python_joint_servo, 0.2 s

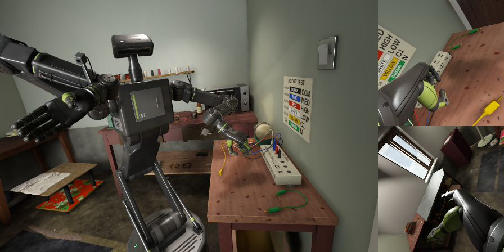R joints -21 133 29 139 -119 110 46, 409 -402 402, 89 -44 -14, -46 -84 -28, 96, tips 15 -12 123, 21 106 124, 4 106 125, -13 107 122, -28 104 102. L joints 56 49 -76 124 20 -95 80, 459 218 69, 9 18 -98, -96 -23 -13, 11, tips 18 -28 106, 17 -66 108, 6 -43 74, -10 -41 66, -21 -39 60. Torso joints 400. Base. Camera 908 -408 449, -76 59 -27, 64 76 -13
right.servo_j([-0.366, 2.323, 0.514, 2.419, -2.076, 1.920, 0.811])
right.gripper.move(0.096)
right.move_thumb(0.015, -0.012, 0.123)
right.move_index(0.021, 0.106, 0.124)
right.move_middle(0.004, 0.106, 0.125)
right.move_ring(-0.013, 0.107, 0.122)
right.move_little(-0.028, 0.104, 0.102)
left.servo_j([0.978, 0.860, -1.326, 2.170, 0.344, -1.655, 1.397])
left.gripper.move(0.011)
left.move_thumb(0.018, -0.028, 0.106)
left.move_index(0.017, -0.066, 0.108)
left.move_middle(0.006, -0.043, 0.074)
left.move_ring(-0.010, -0.041, 0.066)
left.move_little(-0.021, -0.039, 0.060)
torso.move(0.400)
base.move(0.000, 0.000, 0.000)

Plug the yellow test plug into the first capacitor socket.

right.servo_j([-0.367, 2.323, 0.514, 2.419, -2.076, 1.920, 0.813])
left.servo_j([0.866, 0.917, -1.258, 2.272, 0.330, -1.568, 1.606])
left.gripper.move(0.012)
left.move_middle(0.006, -0.043, 0.075)
left.move_ring(-0.010, -0.041, 0.065)
